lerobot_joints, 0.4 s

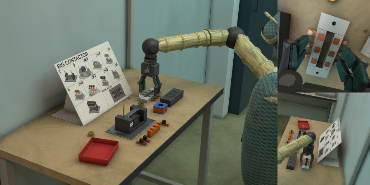R joints 112 48 75 103 -75 -89 -33, 741 -230 41, 0 0 -100, 100 -8 0, 74. Torso joints 442. Camera -101 1670 937, 39 -83 -40, -90 -43 1
{"j1.pos": 112.2, "j2.pos": 48.3, "j3.pos": 75.2, "j4.pos": 102.5, "j5.pos": -75.3, "j6.pos": -88.9, "j7.pos": -33.2, "grip.pos": 66, "t1.pos": 442.3}

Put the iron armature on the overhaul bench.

{"j1.pos": 114.5, "j2.pos": 45.2, "j3.pos": 76.8, "j4.pos": 106.3, "j5.pos": -72.4, "j6.pos": -89.7, "j7.pos": -26.4, "grip.pos": 66, "t1.pos": 441.6}
